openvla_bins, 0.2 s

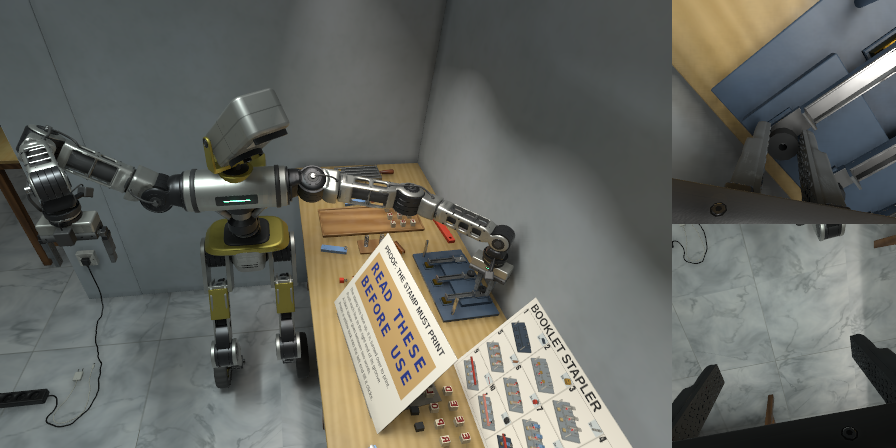R -586 81 962, -3 78 63, 99 -7 14, 110. L 461 203 1291, -3 78 62, -77 -42 48, 25. Base. Camera 1009, 4 -78 -63

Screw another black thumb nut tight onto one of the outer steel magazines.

128 128 128 128 128 128 255 128 131 130 128 128 128 43 128 128 128
